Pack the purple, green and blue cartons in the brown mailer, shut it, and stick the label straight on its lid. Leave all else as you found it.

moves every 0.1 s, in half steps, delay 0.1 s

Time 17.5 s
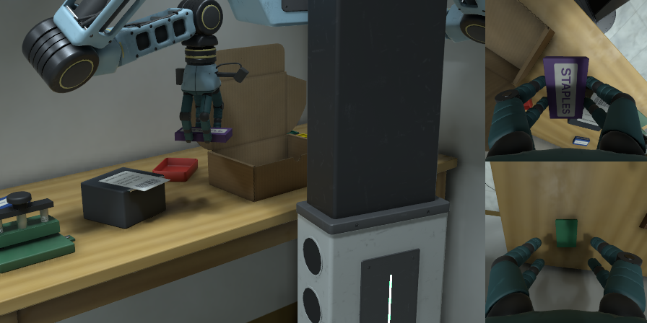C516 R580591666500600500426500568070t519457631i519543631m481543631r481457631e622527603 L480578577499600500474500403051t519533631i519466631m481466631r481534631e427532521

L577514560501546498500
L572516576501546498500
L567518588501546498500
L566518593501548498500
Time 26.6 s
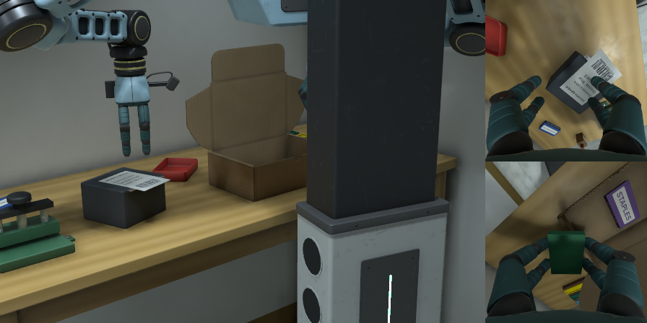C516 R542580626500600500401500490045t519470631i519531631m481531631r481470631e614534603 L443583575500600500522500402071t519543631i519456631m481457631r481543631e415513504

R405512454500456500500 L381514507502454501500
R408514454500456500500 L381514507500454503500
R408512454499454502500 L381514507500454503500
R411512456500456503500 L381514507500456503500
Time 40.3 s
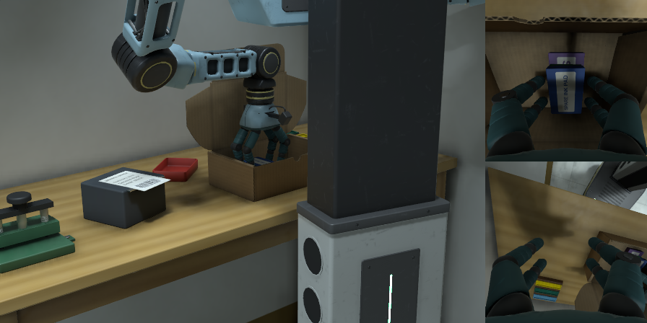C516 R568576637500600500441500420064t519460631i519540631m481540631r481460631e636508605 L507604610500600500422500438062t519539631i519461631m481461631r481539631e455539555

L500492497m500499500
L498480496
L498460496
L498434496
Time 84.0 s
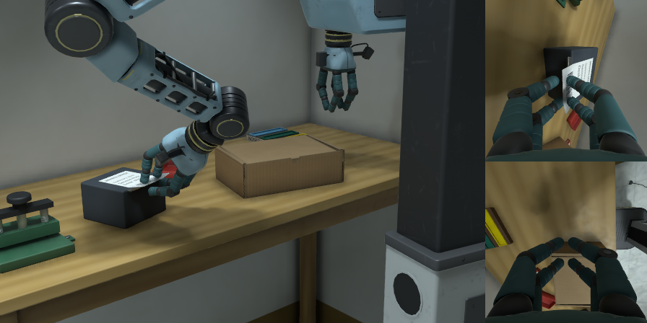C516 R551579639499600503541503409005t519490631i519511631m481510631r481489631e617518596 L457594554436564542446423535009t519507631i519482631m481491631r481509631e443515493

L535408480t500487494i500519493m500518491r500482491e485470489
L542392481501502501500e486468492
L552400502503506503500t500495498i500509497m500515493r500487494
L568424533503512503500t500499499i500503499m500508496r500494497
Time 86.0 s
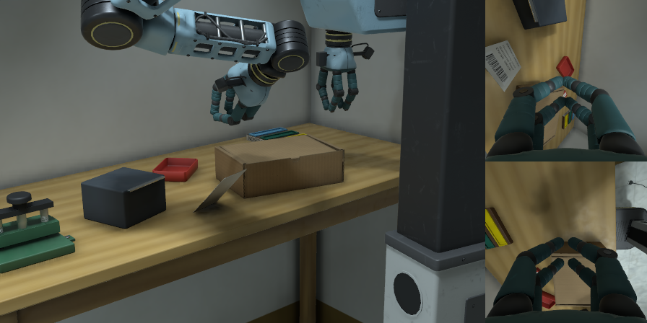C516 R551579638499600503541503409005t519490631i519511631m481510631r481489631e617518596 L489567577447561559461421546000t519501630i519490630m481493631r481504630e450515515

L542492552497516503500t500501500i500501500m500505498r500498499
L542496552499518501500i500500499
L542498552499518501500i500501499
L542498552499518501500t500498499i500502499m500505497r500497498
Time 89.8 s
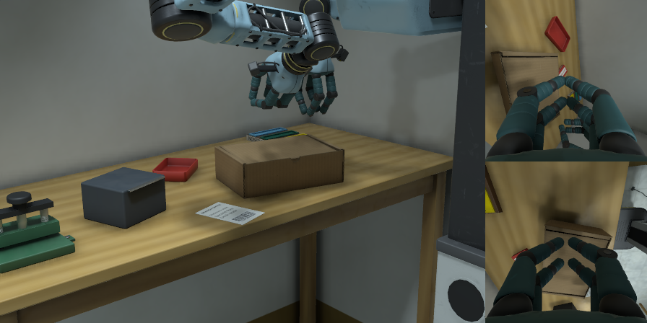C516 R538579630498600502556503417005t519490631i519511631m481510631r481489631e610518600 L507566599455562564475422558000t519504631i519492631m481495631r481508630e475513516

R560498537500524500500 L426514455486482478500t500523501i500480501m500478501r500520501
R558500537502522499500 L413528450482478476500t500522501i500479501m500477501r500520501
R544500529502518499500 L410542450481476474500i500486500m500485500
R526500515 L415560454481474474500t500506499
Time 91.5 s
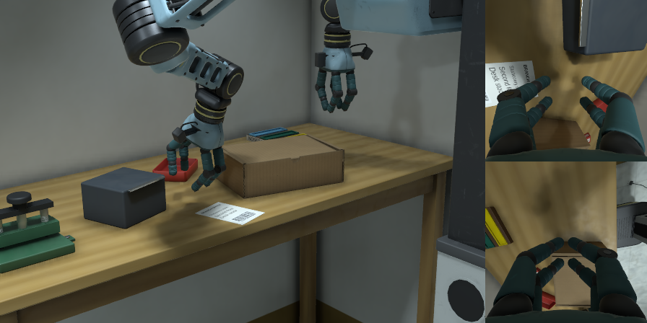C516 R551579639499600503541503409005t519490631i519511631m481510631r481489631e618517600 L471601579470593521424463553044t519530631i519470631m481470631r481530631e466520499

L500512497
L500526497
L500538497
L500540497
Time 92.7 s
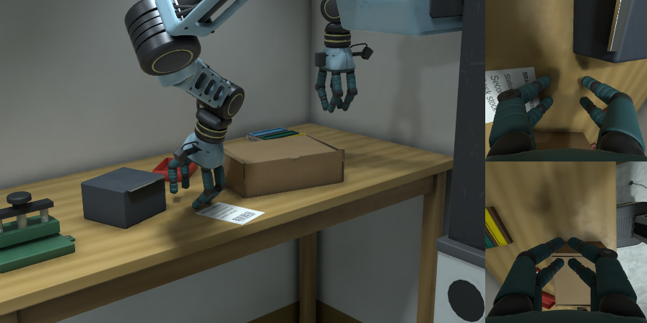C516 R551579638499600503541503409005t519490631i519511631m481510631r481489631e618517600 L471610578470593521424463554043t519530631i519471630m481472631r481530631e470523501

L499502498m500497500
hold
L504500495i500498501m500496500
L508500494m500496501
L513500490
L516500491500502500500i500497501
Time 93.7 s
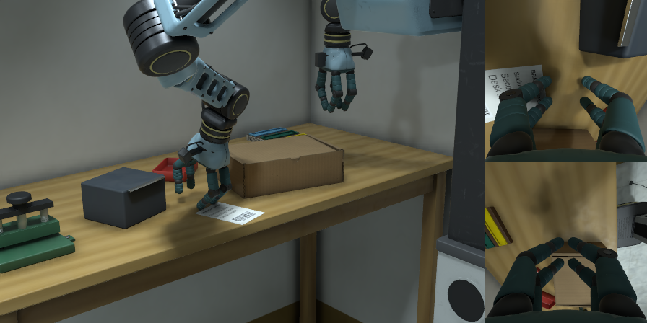C516 R551579639499600503541503409005t519490631i519511631m481510631r481489631e618517600 L474610577470593522426463555043t519530631i519471631m481470631r481530631e470524500

L514502495500508500500
L514500495500508500500m500495501
L515502494500508500500i500494500
L514502495500508500500m500495501
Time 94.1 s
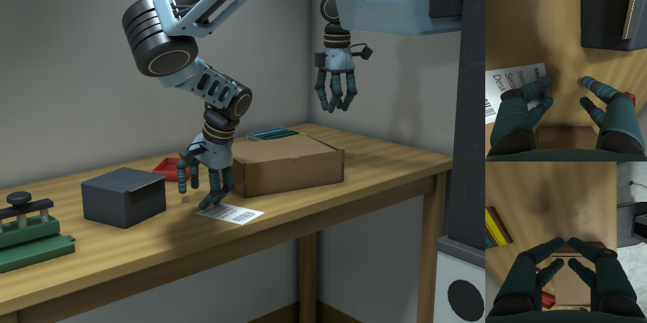C516 R551579639499600503541503409005t519490631i519511631m481510631r481489631e618517600 L476610577471593523428463559041t519530631i519472632m481471631r481530631e469524499

L514502495500508500500i500494500
L512502493500508500500m500495500
L512502493500510500500
L512502493500510500500m500495500
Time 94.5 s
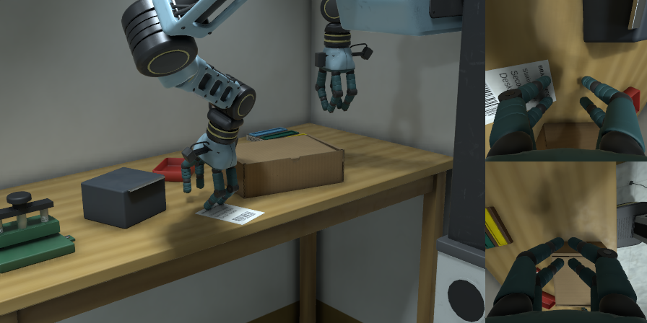C516 R551579639499600503541503409005t519490631i519511631m481510631r481489631e618517600 L478610577472593525431463562044t519530631i519470631m481470631r481530631e469524499

L512502493502508499500
L514502495502508499500
L514502495500508500500
L512502493500508500500
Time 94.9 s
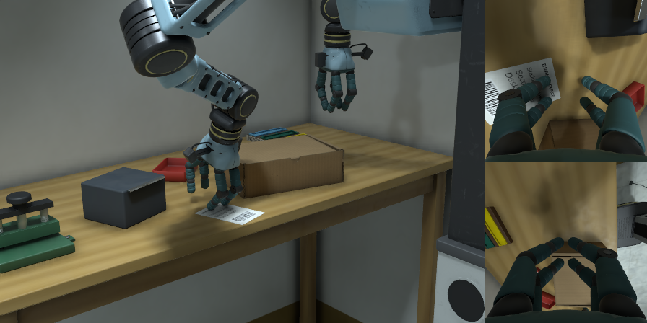C516 R551579639499600503541503409005t519490631i519511631m481510631r481489631e618517600 L480610576474593526434463566044t519530631i519470631m481469631r481530631e469523498

L512502493500508500500
L512502493500508500500
L512502493501508502500
L511502494501508502500m500497501
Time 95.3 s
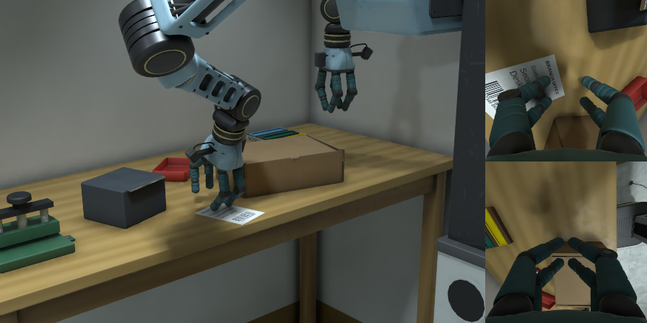C516 R551579639499600503541503409005t519490631i519511631m481510631r481489631e618517600 L482610575475593527438463569044t519530631i519470631m481469631r481530631e468523498

L508502494
hold
hold
hold
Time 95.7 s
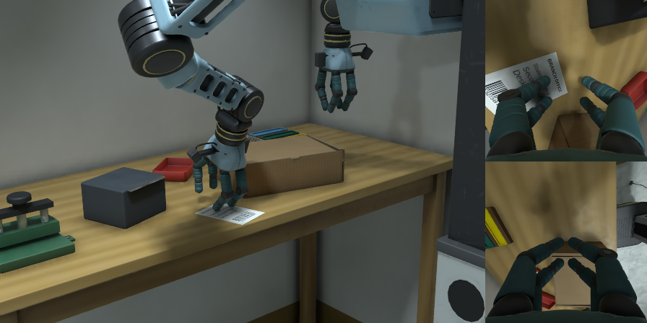C516 R551579639499600503541503409005t519490631i519511631m481510631r481489631e618517600 L483610575476593529440462571044t519530631i519470631m481470631r481530631e468523497

L499494496498498497500
L501486494494496492500e493486508
L498486494488492487500
L498490494483490480500i500502500m500501500
L497496492478488477500m500503499
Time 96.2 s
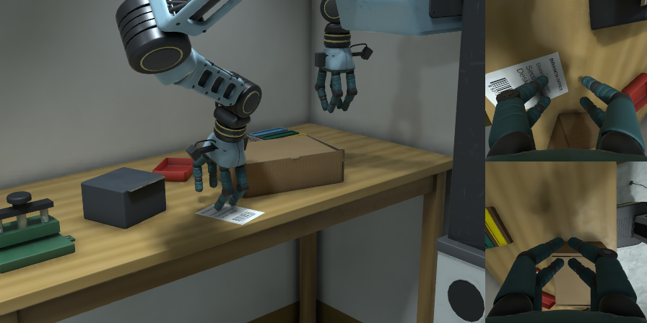C516 R551579639499600503541503409005t519490631i519511631m481510631r481489631e618517600 L483608574479594525438467571047t519530631i519466631m481467632r481530631e467522498

L497498492478488474500i500503499
L497498492478488474500i500502500
L497500492478488474500
L498500491476488475500i500501500
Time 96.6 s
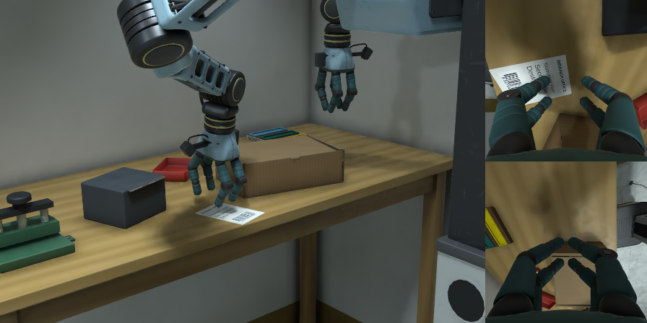C516 R551579639499600503541503409005t519490631i519511631m481510631r481489631e618517600 L483608573492599511429486569045t519530631i519469631m481469631r481530631e468521500

L498500491476488475500
L498498491476488475500
L497500492479488476500
L497500492479488476500
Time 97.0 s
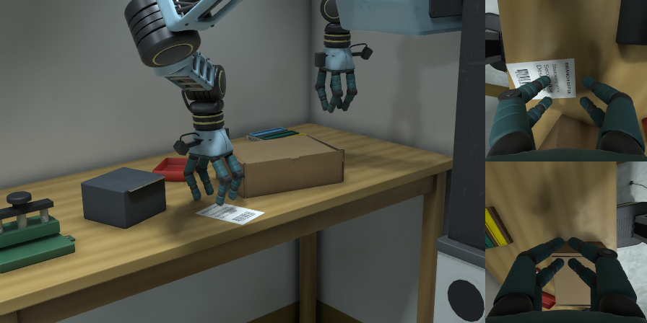C516 R551579639499600503541503409005t519490631i519511631m481510631r481489631e618517600 L483608572507600497424507564044t519530631i519470631m481470631r481530631e471521504

L498502491480488477500
L500506490481490482500
L503510490488494487500
L502512493
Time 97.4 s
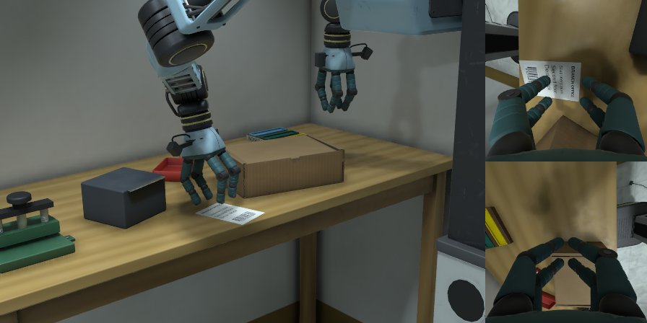C516 R551579639499600503541503409005t519490631i519511631m481510631r481489631e618517600 L483609570521597486422525557044t519530631i519470631m481470631r481530631e475522509

L504512495498498497500
hold
hold
hold
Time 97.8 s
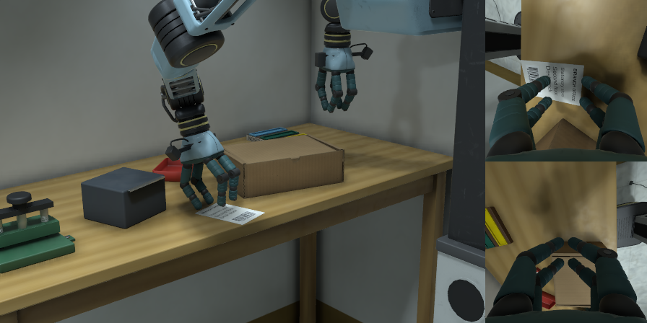C516 R551579639499600503541503409005t519490631i519511631m481510631r481489631e618517600 L483610570525596483422530554044t519530631i519470631m481470631r481530631e478522511

hold
L504504495t500501501
L505502494
L507502492
hold
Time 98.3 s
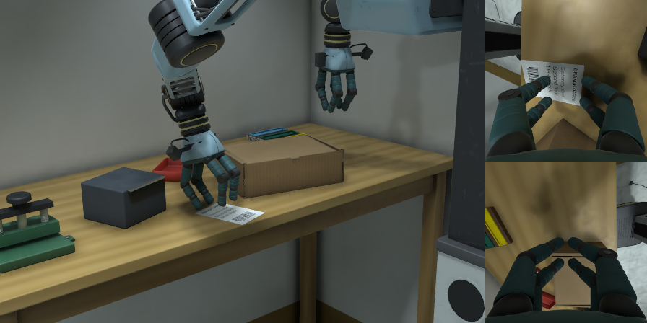C516 R551579639499600503541503409005t519490631i519511631m481510631r481489631e618517600 L483610570524596484421529554044t519530631i519470631m481470631r481530631e478522511

L507504492
hold
hold
hold
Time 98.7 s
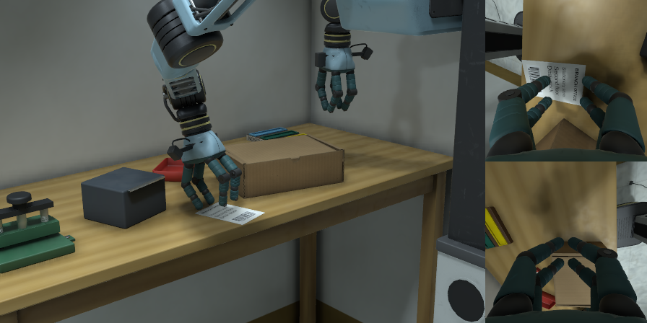C516 R551579639499600503541503409005t519490631i519511631m481510631r481489631e618517600 L484610570524596483421529555045t519531631i519470631m481470631r481530631e478523511

hold
L504504492
hold
Lt500499500
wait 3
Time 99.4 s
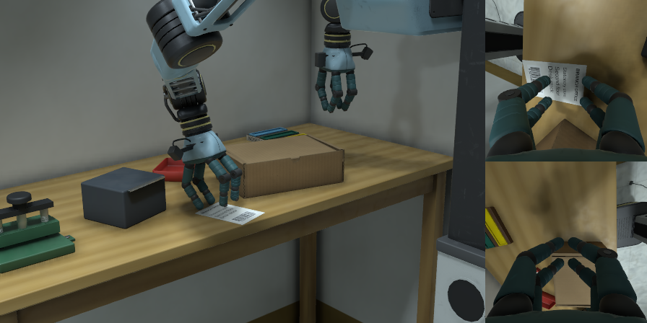C516 R551579639499600503541503409005t519490631i519511631m481510631r481489631e618517600 L484610570524596484421529555044t519530631i519470631m481470631r481530631e477523510

hold
L505504494
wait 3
Lr500499500
hold
L504504492
hold
hold
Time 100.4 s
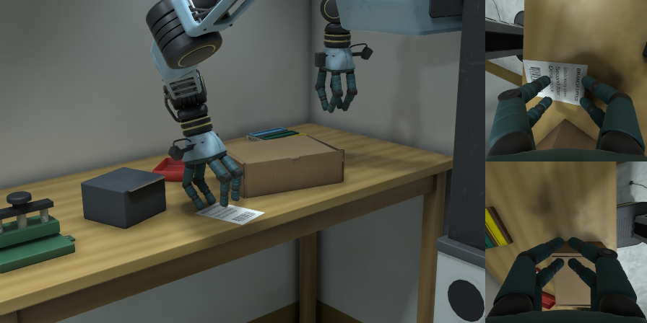C516 R551579639499600503541503409005t519490631i519511631m481510631r481489631e618517600 L484610570524596484421529555044t519530631i519470631m481470631r481530631e477523510

hold
Lt500501500
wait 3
L502504493t499500501
Lr500501500
L504504492
hold
L505504494t500500501
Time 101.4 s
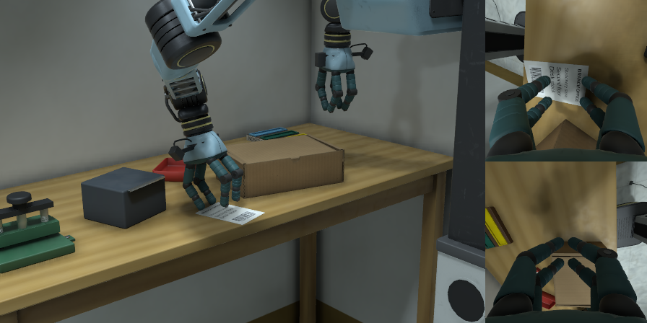C516 R551579639499600503541503409005t519490631i519511631m481510631r481489631e618517600 L484610569524596483421529555044t518530631i519470631m481470631r481530631e477523510

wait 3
Lt501500500
hold
Lt500499500
Lt500499500
hold
hold
L504504492
hold
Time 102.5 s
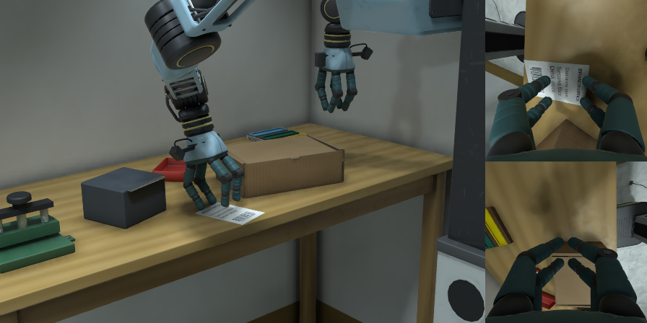C516 R551579639499600503541503409005t519490631i519511631m481510631r481489631e618517600 L485610569524596483421529555045t519531631i519470631m481470631r481530631e477523510

hold
L504504492t500498500r500499500
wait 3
L506504491t500497500r500498500
hold
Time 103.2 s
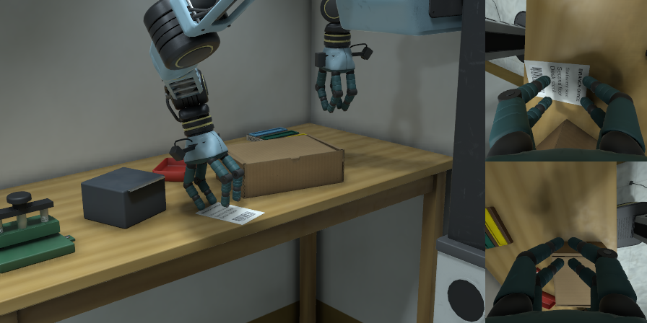C516 R551579639499600503541503409005t519490631i519511631m481510631r481489631e618517600 L485610569524596484421529555045t519531631i519470631m481470631r481531631e476523509

hold
L506504491499500498500
Lt500496500r500497500
hold
hold
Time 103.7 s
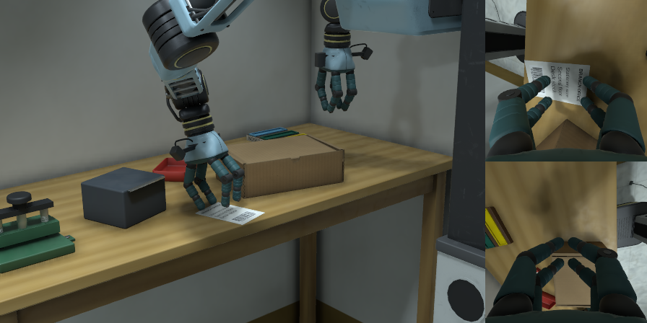C516 R551579639499600503541503409005t519490631i519511631m481510631r481489631e619517600 L485610569523596484421528555046t519532631i519470631m481470631r481531631e476523509

L506504491t500495499r500496500
hold
L507504490t500494499
Lt500496499i500504499m500504499r500495499
Lt500493499i500510498m500509498r500490498
Lt500491499i500512498m500512498r500486498
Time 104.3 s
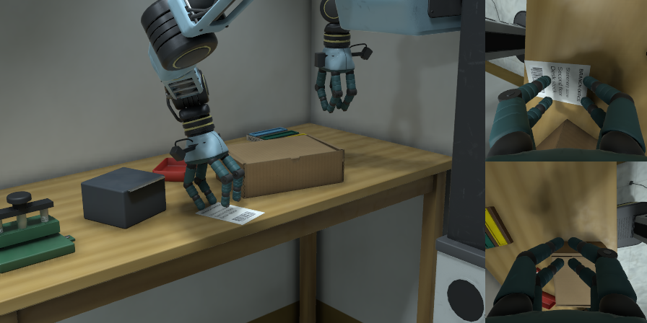C516 R550579639499600503541503409005t519490631i519511631m481510631r481489631e619517600 L485610569523596484421528555044t518532631i519472631m481471630r481532631e476523509

Lr500487498
Lt500493499i500502499m500503500r500490498
Lt500496500i500497501m500497501r500493499
Li500494501m500494501r500495499
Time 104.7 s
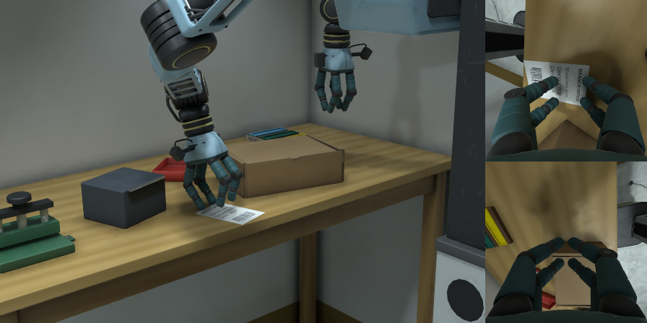C516 R550579639499600503541503409005t519490631i519511631m481510631r481489631e619517600 L485610569523596484421528555034t518531631i519481629m481481629r481531631e476523509

Lt500498500i500494501m500494501r500496500
Li500495501m500495501r500497500
Lt500498500i500496501m500496501
Lt500497500i500498501
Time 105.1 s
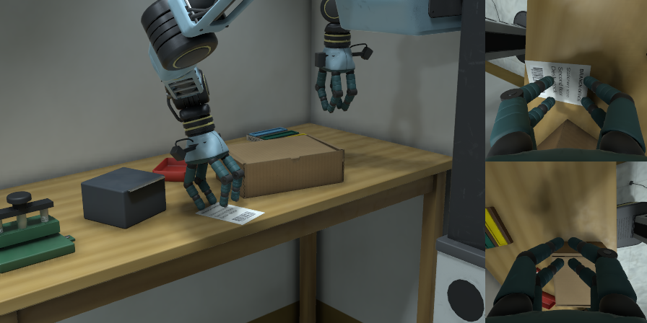C516 R551579639499600503541503409005t519490631i519511631m481510631r481489631e619517600 L485610569523596484421528555042t518533631i519474630m481474630r481532631e476523509

Lt500494499i500503499m500502499r500492499
Lt500492499i500506499m500506499r500489499
hold
Lt500493499m500503499
Lt500495499i500499500m500499500r500493499
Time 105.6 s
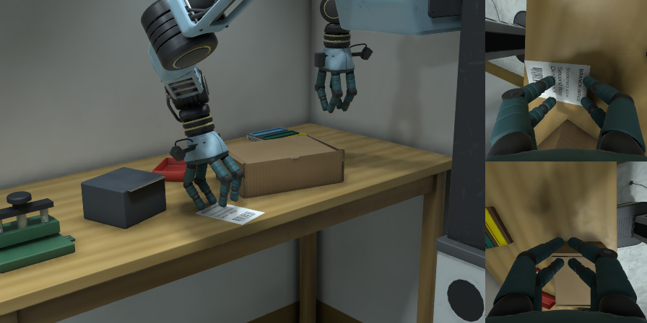C516 R550579639499600503541503409005t519490631i519511631m481510631r481489631e619517600 L485610569523596484421528555038t518532631i519478630m481477630r481531631e476523509

L510502490t500497500i500497501m500496501r500495500
Li500495501m500495501r500496500
L508502491t500498500r500497500
Li500496500m500497500
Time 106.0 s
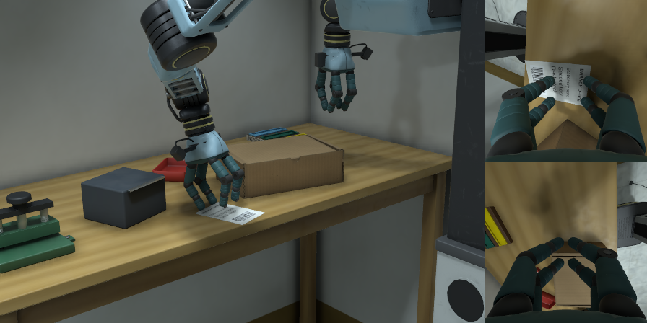C516 R551579639499600503541503409005t519490631i519511631m481510631r481489631e619517600 L485610569523596484421528555041t518533631i519475631m481474630r481533631e476523508

L506502491t500496499i500499499m500499500r500494499
Lt500493499i500504499m500504499r500490498
Lt500492499i500506499m500506499r500489498
hold
L507500492
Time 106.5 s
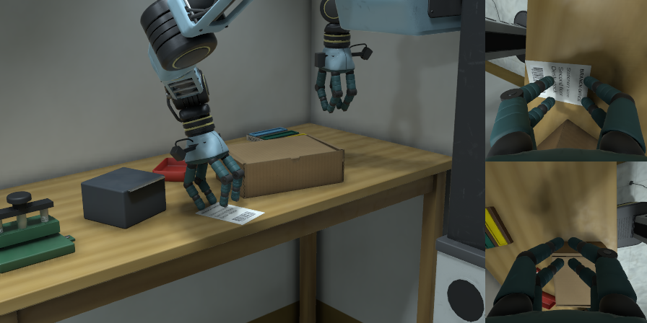C516 R550579639499600503541503409005t519490631i519511631m481510631r481489631e619517600 L485610569524596484421529555040t518533631i519476630m481476630r481531631e476523508

Lt500497500i500492501m500493501r500504501
Lt500496500
Lt500495500
Lt500493500
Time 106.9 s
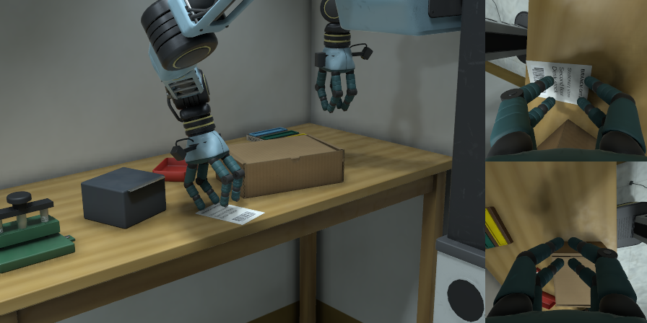C516 R551579639499600503541503409005t519490631i519511631m481510631r481489631e619517600 L485610568524596484422529555045t518534631i519473630m481473630r481527630e476523509

L500498497500500500500
Lt501492499
Lt501491499
hold
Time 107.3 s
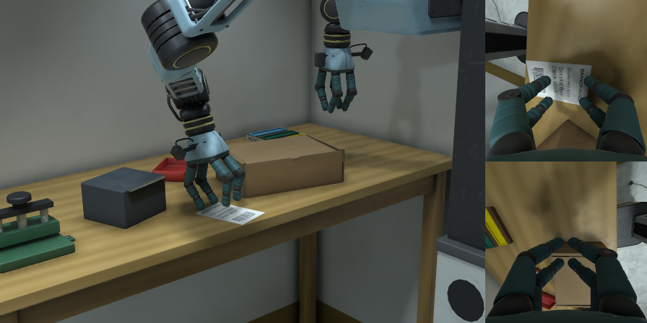C516 R551579639499600503541503409005t519490631i519511631m481510631r481489631e619517600 L485610569523596483422529555047t518533631i519470631m481471631r481529631e476523509

Lt500495499
Lt499502500
L502500496t499504500
L504500495
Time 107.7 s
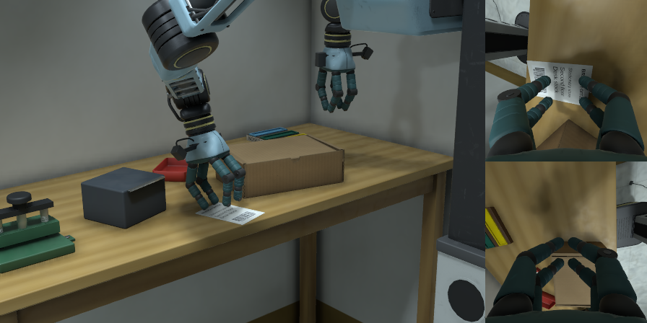C516 R551579639499600503541503409005t519490631i519511631m481510631r481489631e619517600 L485610568524596483422529555040t519526630i519470631m481471631r481529631e476523509

hold
L504498495
hold
hold
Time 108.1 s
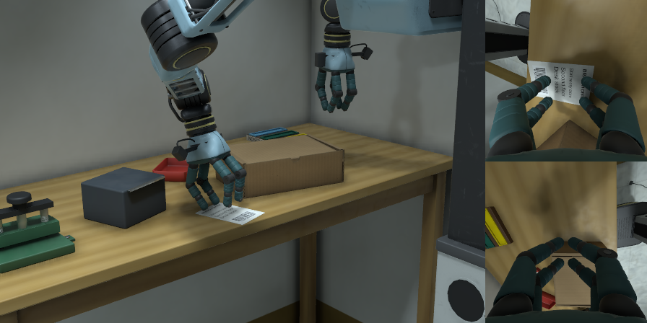C516 R551579639499600503541503409005t519490631i519511631m481510631r481489631e618517600 L486610568524596483422529555043t518529630i519470631m481471631r481529631e476523508

hold
hold
L502484496502500503500
L505472494506500508500
L512470489513500518500
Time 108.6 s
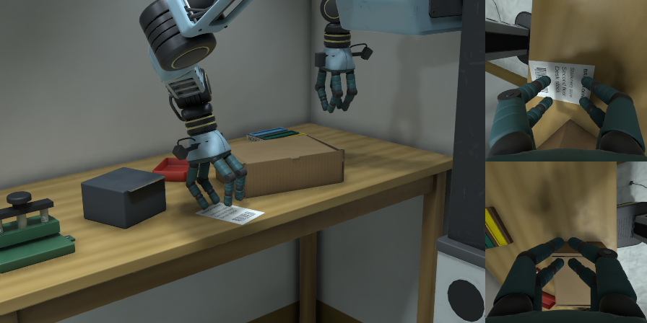C516 R551579639499600503541503409005t519490631i519511631m481510631r481489631e618517600 L486609568523596484421528555043t518529630i519470631m481471631r481529631e475523508

L521480484519500526500
L528490481522500533500
L531492482525500536500
L531494482526500538500
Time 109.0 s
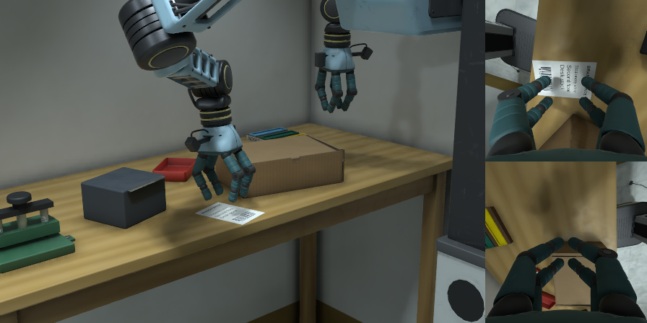C516 R551579639499600503541503409005t519490631i519511631m481510631r481489631e618517600 L489606566507600495418508557043t518529630i519470631m481471631r481529631e469522501

L531494482528500537500
L531494482528500537500
L531494482529500538500
L530494483527500540500
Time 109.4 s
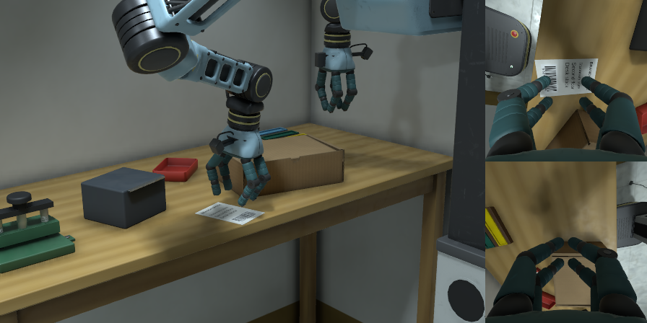C516 R551579639499600503541503409005t519490631i519511631m481510631r481489631e618517600 L494605564484598511420480556043t518529630i519470631m481471631r481529631e467522496

L530496483526500538500
L526498485524500535500
L522504486523500530500
L518508487520500527500
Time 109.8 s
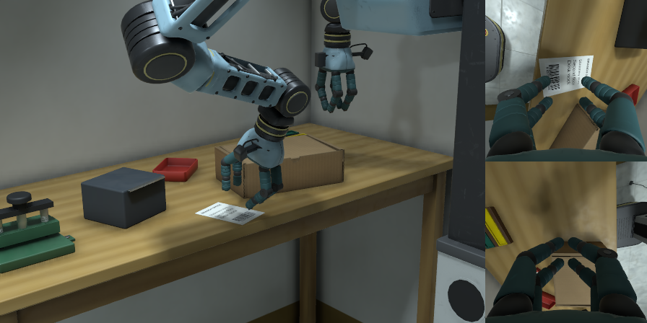C516 R551579639499600503541503409005t519490631i519511631m481510631r481489631e618517600 L498604561463589526427455551043t518529630i519470631m481471631r481529631e469525496

L515512486518500524500
L512514489514500522500
L511516492512500519500
L506516495
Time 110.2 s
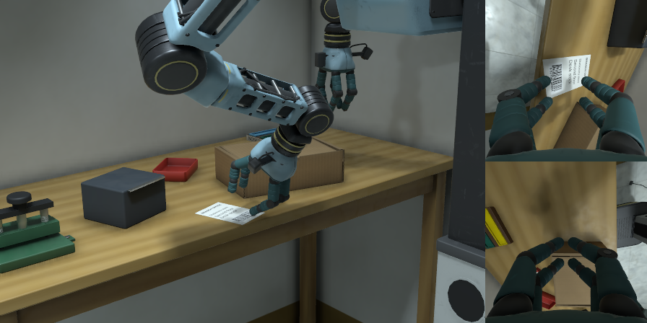C516 R551579639499600503541503409005t519490631i519511631m481510631r481489631e618517600 L500606560451580535435440546043t518529630i519470631m481471631r481529631e473529497

L502514496505500506500
L499508498
hold
hold
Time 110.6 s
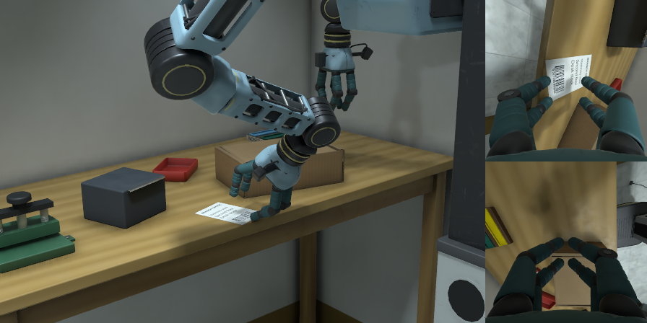C516 R551579639499600503541503409005t519490631i519511631m481510631r481489631e618517600 L501608560447576537437436544043t518529630i519470631m481471631r481529631e476531497

hold
L500500497
hold
L499502498
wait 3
Lt500501501i500499501
hold
Lm500499501
hold
hold
L499502498i500498500m500499500
L497502500
hold
L496502501i500497500m500498500
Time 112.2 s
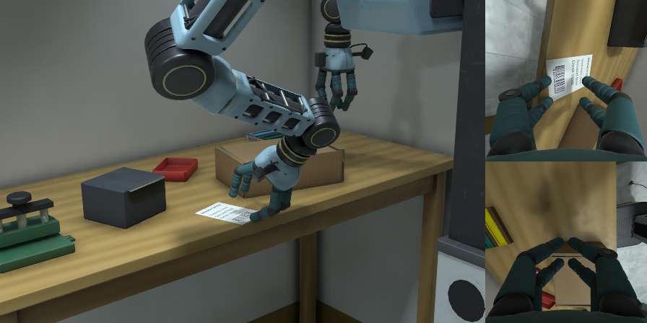C516 R551579639499600503541503409005t519490631i519511631m481510631r481489631e618517600 L501608560447577537437436544043t518531631i519471631m481471631r481529631e476532497

hold
L496502501
Li500497501
L496502501m500497500
hold
L496502501m500497501
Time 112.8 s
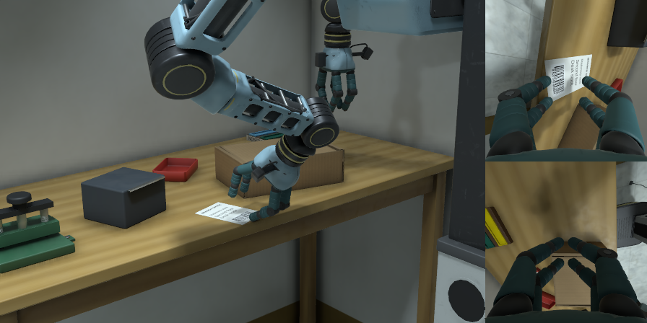C516 R551579639499600503541503409005t519490631i519511631m481510631r481489631e618517600 L500608560447577537437436544044t518531631i519471631m481471631r481529631e476531497

L496502501i500496501
hold
L494502499
L493502500
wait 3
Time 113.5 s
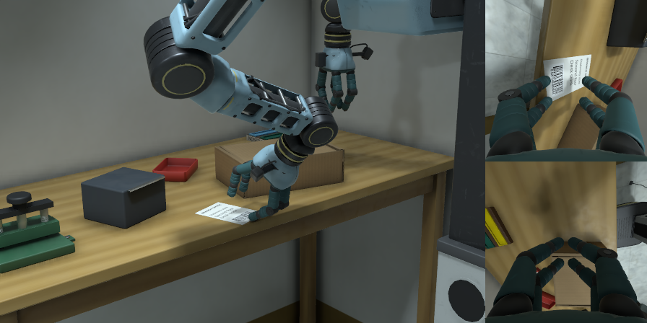C516 R551579639499600503541503409005t519490631i519511631m481510631r481489631e618517600 L500608560448577537437436544045t518531631i519470631m481470631r481529631e476531497

L494504502
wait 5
L493502500
hold
L491502502
Li500498501
hold
L494502502m500500501
Li500500501
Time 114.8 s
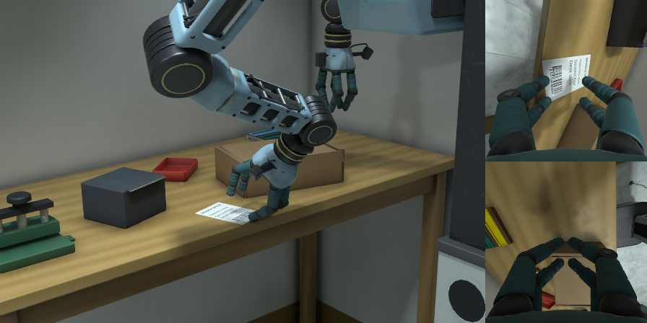C516 R551579639499600503541503409005t519490631i519511631m481510631r481489631e618517600 L500608560448577536437436544046t518531631i519468632m481468632r481529631e475531497

L492502503m500501500
hold
L491500502i500501500
Lm500502500
hold
Li500503499m500504499
hold
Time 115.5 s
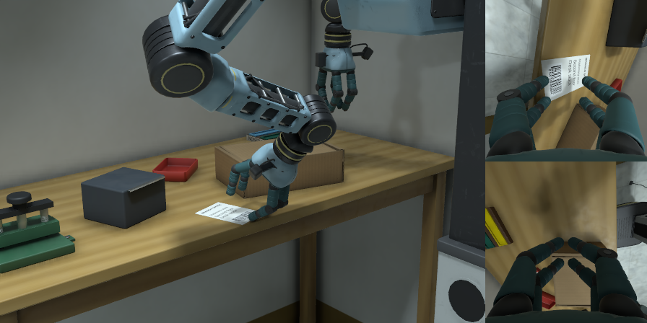C516 R551579639499600503541503409005t519490631i519511631m481510631r481489631e618517600 L499608561448577536437437544047t518531631i519467631m481467631r481529631e475531497

Li500504499m500505499
L494500502i500505500
Lm500506500
Li500506500
Lm500507499
Li500507499
Lm500508499
Li500507499
Li500508499m500508499
hold
Lm500509499
Li500509499
hold
Li500509499m500509499
Li500509499m500509499
Li500510499m500510499
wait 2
